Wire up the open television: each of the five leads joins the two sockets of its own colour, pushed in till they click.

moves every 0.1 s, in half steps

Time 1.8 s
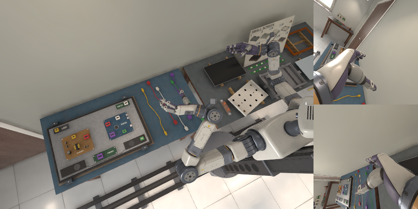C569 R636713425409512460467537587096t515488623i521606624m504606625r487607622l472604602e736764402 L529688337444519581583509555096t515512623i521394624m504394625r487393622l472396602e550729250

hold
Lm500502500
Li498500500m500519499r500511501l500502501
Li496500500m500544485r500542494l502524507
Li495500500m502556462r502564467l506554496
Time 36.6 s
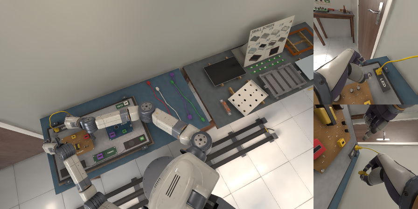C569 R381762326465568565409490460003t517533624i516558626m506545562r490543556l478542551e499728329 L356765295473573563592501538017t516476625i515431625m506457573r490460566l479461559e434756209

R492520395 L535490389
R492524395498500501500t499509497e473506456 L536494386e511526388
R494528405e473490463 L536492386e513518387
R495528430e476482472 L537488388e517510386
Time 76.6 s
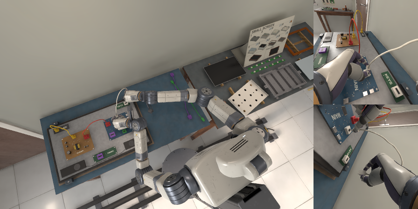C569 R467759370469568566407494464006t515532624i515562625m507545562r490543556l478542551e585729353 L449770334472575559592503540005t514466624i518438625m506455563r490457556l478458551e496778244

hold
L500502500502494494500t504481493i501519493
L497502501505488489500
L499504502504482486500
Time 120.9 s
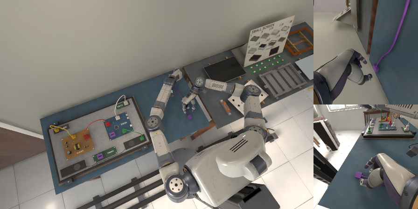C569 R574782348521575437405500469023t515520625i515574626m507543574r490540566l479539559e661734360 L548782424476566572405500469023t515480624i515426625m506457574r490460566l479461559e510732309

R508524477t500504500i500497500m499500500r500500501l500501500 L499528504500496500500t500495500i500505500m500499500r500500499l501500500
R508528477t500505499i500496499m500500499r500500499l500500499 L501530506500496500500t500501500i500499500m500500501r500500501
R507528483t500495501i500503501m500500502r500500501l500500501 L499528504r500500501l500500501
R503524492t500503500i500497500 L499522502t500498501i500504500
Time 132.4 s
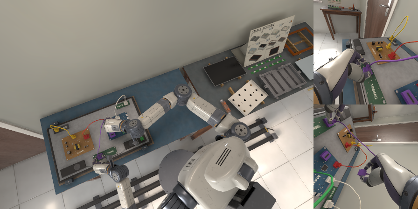C569 R447735317468569565408492462010t515530624i515566625m507545562r490543556l478542551e547712348 L426774270472573562592501540009t516470624i516436625m507455563r490457556l478458551e488766175

L500518503499504498500
L500520503499504498500
L500520503499504498500
L501522502
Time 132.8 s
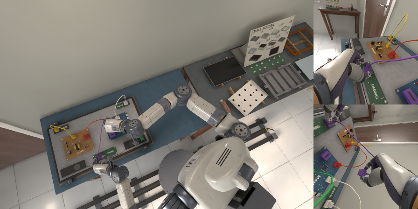C569 R447735317468569565408492462010t515530624i515566625m507545562r490543556l478542551e547712348 L426775269473573563593502537009t517470624i516436625m507455563r490457556l478458551e489765173

L503522503
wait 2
L501524504
L501528504
hold
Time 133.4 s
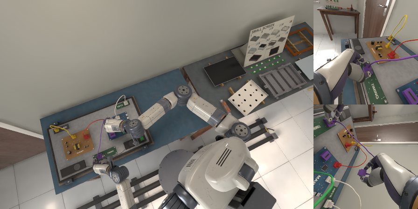C569 R447735317468569565408492462010t515530624i515566625m507545562r490543556l478542551e547712348 L426776269473572563593502537009t518470624i516436625m507455563r490457556l478458551e489765173

Lt501474490i504528489
L500514503497500497500t500491498i501510498e500494497
R494504500 L500502500499500498500t500501500i500499500
R497504490 L498500501t500503500i500497500
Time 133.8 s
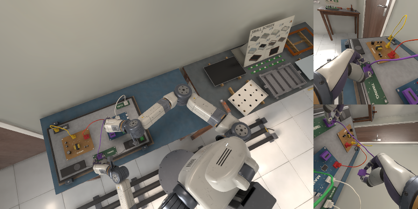C569 R447735317468569565408492462010t515530624i515566625m507545562r490543556l478542551e547712348 L426775269473573563593502537010t518470624i516435626m507455563r490457556l478458551e489764172

R499506474e488486489 L498500501t500505500i500496500
R499510450e482472482 L500498500t498511500i499490500m500501505r500501502l500502503
R498520433e473476468 L500494497t497510500i499492500m500502507r500502506l500501503
R497538426e469498461 L503486492t497506500i499495499m500501509r500501504l501502506e499494493
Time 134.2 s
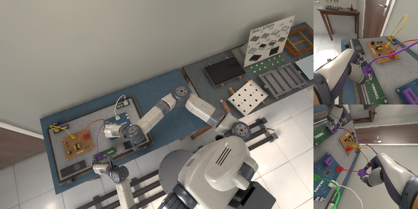C569 R447737309468569565408492462010t515530624i515566625m507545562r490543556l478542551e543708345 L426775269474573563593502537024t517480624i516426626m507457567r490458558l478459553e489763172

R495558433 L507478483r500501503l501501503e497494484
R492576457 L505464469m500499504r500500502e495482470
R490588485 L496454453t500499500l500500502e499466456
R488594510501500502500e505566488 L479462436r500500502e506456442
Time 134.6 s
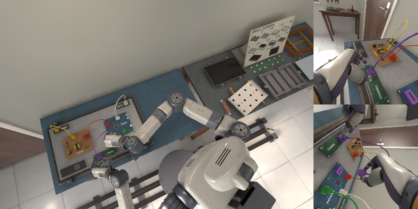C569 R445751300468569565408493463010t515530624i515566625m507545562r490543556l478542551e540715338 L426769263473573563593502537026t515482624i515425625m507456573r490459562l478460556e489760167

R486596523e513578491 L458474423r500500502e512452437
R487584525500500500500e515566493 L438478416r500500502l500500502e516452439
R489566520e513552494 L429476411m499500501r500500502e517456449
R494542511e510534494 L428470414e514460459
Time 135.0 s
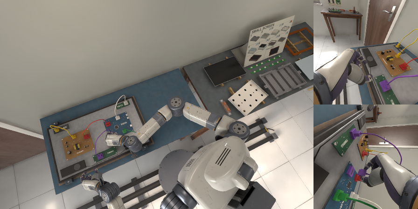C569 R443766304468569565407493463010t515530624i515566625m507545562r490543556l478542551e542727336 L418764250474573563593502537026t515481624i515425625m507456574r490459564l478460558e491751155

R500524506 L435466421l501501501e509466468
R501510502 L449470438r500501501e505474478
L466478458e502484487
L482490479e500494494
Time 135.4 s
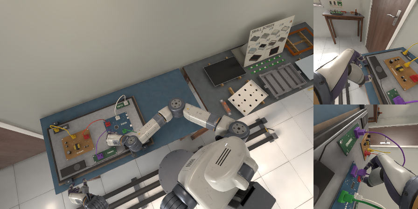C569 R443771305468569565408492463010t515530624i515565625m507545562r490543556l478542551e543730336 L405758235474573563593502537026t515481624i515425625m506456574r490460566l479461560e492745151

Le500500500
hold
hold
R500504500501500502500t502519494i503481494
